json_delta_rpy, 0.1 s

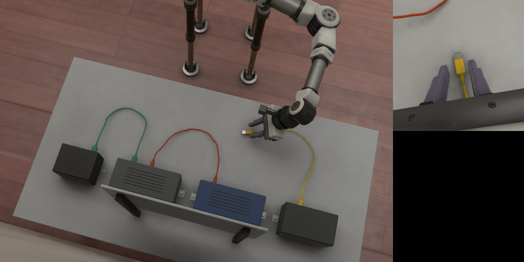R 713 162 34, 11 -59 -80, -98 -18 0, 32. Base. Camera 1203 46 1509, -30 -5 -95, -15 99 -1

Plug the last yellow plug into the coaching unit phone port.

{"arm": {"position": {"x": 0.7, "y": -1.1, "z": -3.9}}}
